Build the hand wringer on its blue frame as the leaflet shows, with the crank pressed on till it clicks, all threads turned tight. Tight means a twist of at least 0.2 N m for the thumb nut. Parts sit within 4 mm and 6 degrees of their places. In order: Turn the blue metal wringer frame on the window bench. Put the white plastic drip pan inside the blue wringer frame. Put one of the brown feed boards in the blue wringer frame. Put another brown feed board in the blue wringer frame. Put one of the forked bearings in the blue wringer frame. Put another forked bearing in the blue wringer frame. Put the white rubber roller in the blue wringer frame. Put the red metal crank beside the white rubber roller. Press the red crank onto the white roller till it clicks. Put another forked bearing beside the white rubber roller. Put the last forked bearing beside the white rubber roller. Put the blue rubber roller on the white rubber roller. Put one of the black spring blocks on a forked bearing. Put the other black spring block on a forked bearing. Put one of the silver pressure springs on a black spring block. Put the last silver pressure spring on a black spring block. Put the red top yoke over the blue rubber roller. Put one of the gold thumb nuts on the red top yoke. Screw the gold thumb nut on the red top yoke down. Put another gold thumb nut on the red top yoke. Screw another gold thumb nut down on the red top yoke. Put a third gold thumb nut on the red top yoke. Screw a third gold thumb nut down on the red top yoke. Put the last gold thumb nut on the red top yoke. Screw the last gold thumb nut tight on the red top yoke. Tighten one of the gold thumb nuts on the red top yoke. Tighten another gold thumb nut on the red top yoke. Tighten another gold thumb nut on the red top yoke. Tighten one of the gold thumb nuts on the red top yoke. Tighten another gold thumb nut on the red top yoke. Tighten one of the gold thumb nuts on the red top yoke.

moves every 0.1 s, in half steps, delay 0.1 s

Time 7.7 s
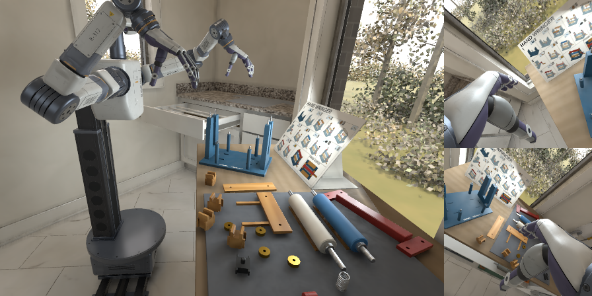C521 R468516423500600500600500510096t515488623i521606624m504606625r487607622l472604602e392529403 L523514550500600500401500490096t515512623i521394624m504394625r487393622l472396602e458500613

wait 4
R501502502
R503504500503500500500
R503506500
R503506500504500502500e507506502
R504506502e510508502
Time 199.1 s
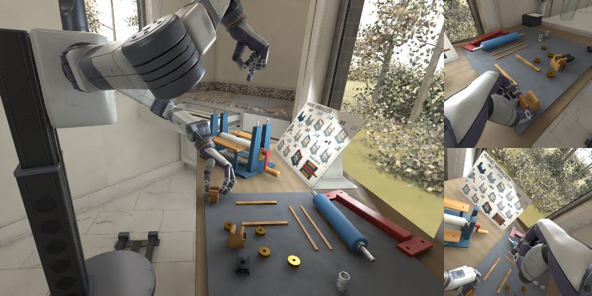C521 R522510425500600500595500530000t521544580i518547624m506544574r490540566l478539560e480500346 L501597415488582444404504527031t526476626i520435625m504424625r488424622l473422610e436552517

hold
L498488501t498497500i501498501e505490506
L500474500t499499500i500499500
L500456500t500501500m500499500r500499500l500499500
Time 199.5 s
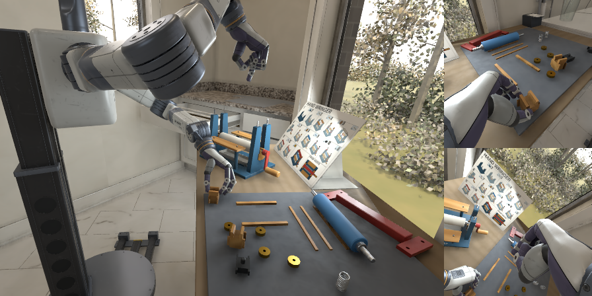C521 R522510425500600500595500530000t521544580i518547624m506544574r490540566l478539560e480500346 L501595415488582444404504527032t524475626i521432626m504424625r488424622l473422610e437551518

L500448500t501504500i499499499m500496500r500496500l500496500
L500448500t501506500i500496500m500494500r500494500l500494500
L500458500t496507499i500493500m500497500r500497500l500496500
L500476500t493504499i501494501m500502500r500502500l500501500
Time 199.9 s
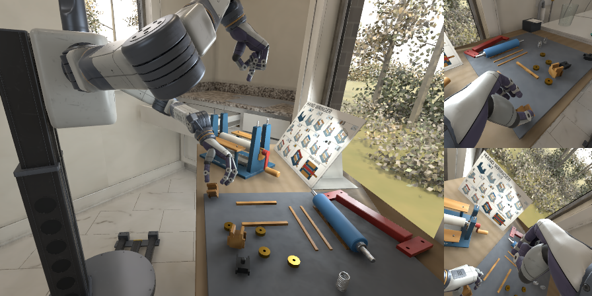C521 R522510425500600500595500530000t521544580i518547624m506544574r490540566l478539560e480500346 L501586415488582444404504526042t525481626i520429625m504419625r488419622l473416610e438548519

Lt492502499m500505500r500505500l500505500
Lt494500499i501498500l500505499
L500500500
Lt498499500
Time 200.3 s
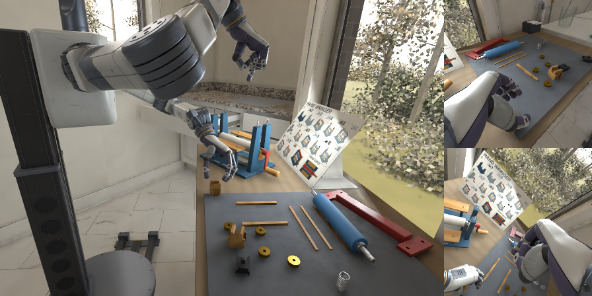C521 R522510425500600500595500530000t521544580i518547624m506544574r490540566l478539560e480500346 L501585415488582444404504527043t516482624i521425625m504424625r488424622l473422609e439547520

L499500498503496500500
L496502498504490502500
L495502497507482502500
L495502497511476504500
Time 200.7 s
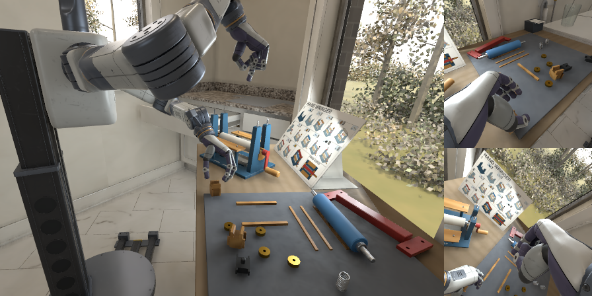C521 R522510425500600500595500530000t521544580i518547624m506544574r490540566l478539560e480500346 L501585415491583445402503521042t515482625i521425625m504424625r488424622l473422609e438548519

L495500497511476504500e503500482
L496500498510482502500
L497502500506488501500
L500500500
